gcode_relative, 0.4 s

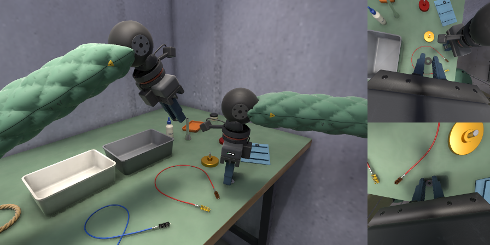R 689 6 13, 4 9 -100, 91 -41 0, 19. L 720 138 193, 29 -42 -86, -82 -57 0, 19. Camera 172 168 387, 93 -8 -36, -10 -99 -4

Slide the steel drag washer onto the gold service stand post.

T1 G91 G1 X-0.9 Y-0.8 Z1.6 A6.3 B-2.8 C-0.2 S9.4
T2 G91 G1 X0.0 Y0.1 Z0.0 A0.0 B0.0 C0.0 S17.0
